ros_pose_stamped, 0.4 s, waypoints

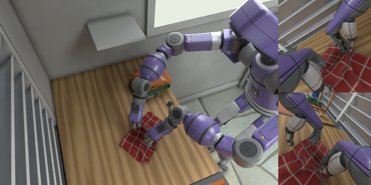R 639 -100 859, -5 4 -100, 66 75 0, 0, tips 15 39 126, 21 54 127, 4 53 126, -12 48 122. L 593 -6 855, 1 -7 -100, -100 -8 0, 55, tips 15 -12 124, 21 -82 126, 4 -81 126, -12 -82 122. Base. Camera 835 416 1823, -22 -58 -78, -93 36 0
right_pose: {position: {x: 0.6391, y: -0.1002, z: 0.8588}, orientation: {x: -0.353, y: -0.935, z: -0.011, w: 0.030}}
right_gripper: {position: 0.0000}
right_thumb: {thumb_x: 0.0153, thumb_y: 0.0386, thumb_z: 0.1256}
right_index: {index_x: 0.0214, index_y: 0.0536, index_z: 0.1265}
right_middle: {middle_x: 0.0043, middle_y: 0.0526, middle_z: 0.1260}
right_ring: {ring_x: -0.0121, ring_y: 0.0475, ring_z: 0.1217}
left_pose: {position: {x: 0.5934, y: -0.0056, z: 0.8546}, orientation: {x: 0.735, y: -0.677, z: 0.027, w: 0.024}}
left_gripper: {position: 0.0546}
left_thumb: {thumb_x: 0.0148, thumb_y: -0.0119, thumb_z: 0.1245}
left_index: {index_x: 0.0208, index_y: -0.0815, index_z: 0.1255}
left_middle: {middle_x: 0.0038, middle_y: -0.0814, middle_z: 0.1255}
left_ring: {ring_x: -0.0124, ring_y: -0.0820, ring_z: 0.1218}
base: {forward: 0.0000, left: 0.0000, turn_left: 0.000}

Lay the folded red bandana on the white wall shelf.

right_pose: {position: {x: 0.6392, y: -0.1003, z: 0.8587}, orientation: {x: -0.353, y: -0.935, z: -0.011, w: 0.030}}
right_thumb: {thumb_x: 0.0163, thumb_y: 0.0578, thumb_z: 0.1186}
right_index: {index_x: 0.0202, index_y: 0.0423, index_z: 0.1223}
right_middle: {middle_x: 0.0039, middle_y: 0.0475, middle_z: 0.1229}
right_ring: {ring_x: -0.0120, ring_y: 0.0482, ring_z: 0.1214}
left_pose: {position: {x: 0.5940, y: -0.0070, z: 0.8529}, orientation: {x: 0.751, y: -0.659, z: 0.035, w: 0.030}}
left_gripper: {position: 0.0728}
left_thumb: {thumb_x: 0.0148, thumb_y: -0.0029, thumb_z: 0.1244}
left_index: {index_x: 0.0208, index_y: -0.0903, index_z: 0.1255}
left_middle: {middle_x: 0.0038, middle_y: -0.0912, middle_z: 0.1255}
left_ring: {ring_x: -0.0124, ring_y: -0.0918, ring_z: 0.1218}
base: {forward: -0.0002, left: 0.0000, turn_left: 0.000}
